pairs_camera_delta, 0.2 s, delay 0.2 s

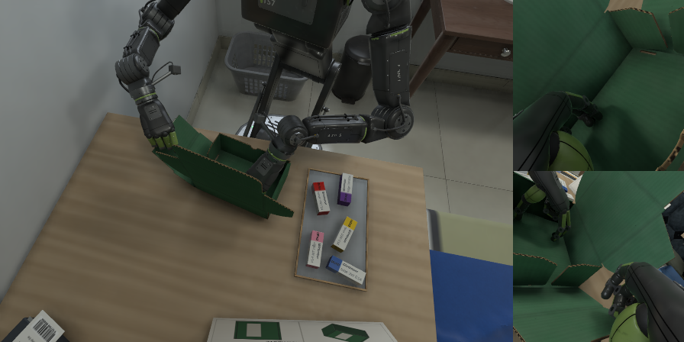R -241 -76 825, 8 62 78, 46 67 -58, 26, tips 16 18 106, 17 75 108, 6 43 74, -10 40 66, -21 39 59. L -2 44 858, -3 47 88, 73 -60 34, 77, tips 14 2 124, 23 -90 125, 6 -90 125, -10 -40 64, -22 -39 58. Base. Camera 798, 2 -46 -89

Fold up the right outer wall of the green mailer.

R: position x=+54 y=+3 z=-40 rotation rx=-0.1 ry=-3.8 rz=-7.3 grip=-1 thumb thumb_x=+0 thumb_y=+0 thumb_z=+0 index index_x=+0 index_y=+0 index_z=+0 middle middle_x=+0 middle_y=+0 middle_z=+0 ring ring_x=+0 ring_y=+0 ring_z=+0 little little_x=+0 little_y=+0 little_z=+0 | L: position x=+3 y=+5 z=+15 rotation rx=+0.1 ry=+0.2 rz=-0.1 grip=-4 thumb thumb_x=+1 thumb_y=-5 thumb_z=+1 index index_x=+0 index_y=+0 index_z=+0 middle middle_x=+1 middle_y=-1 middle_z=+1 ring ring_x=+0 ring_y=+0 ring_z=+0 little little_x=+0 little_y=-1 little_z=+0
